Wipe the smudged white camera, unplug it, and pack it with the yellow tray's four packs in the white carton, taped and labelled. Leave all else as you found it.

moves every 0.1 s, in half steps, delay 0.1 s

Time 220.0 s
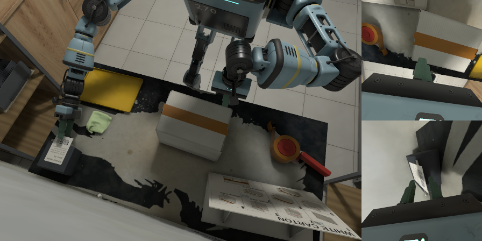C567 R372719328477542412511591540034e416659437 L534675343497599490406500533000e611636349

hold
hold
hold
hold
R505502498500500500466
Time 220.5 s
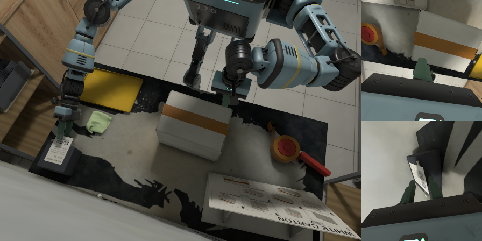C567 R372719328477542412511591541034e416659437 L534675343497599490406500533000e611636349

R510498497
R510486496
R509472493
R512466492
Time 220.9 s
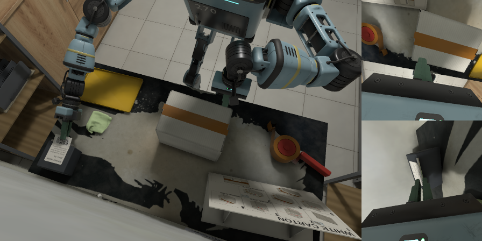C567 R373718328476542412511591541001e415659438 L534675343497599490406500533000e611636349

R516464491
R511460494
R507456494
R507452492
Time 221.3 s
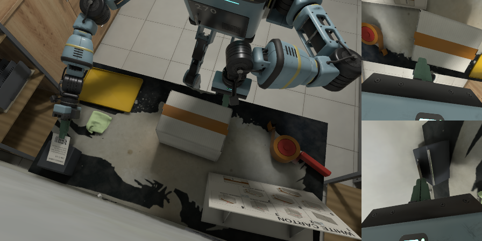C567 R376710326476542413511591541000e412659442 L534675343497599490406500533000e611636349

R507450492
R505452493
R509446493
R533426492504496500500
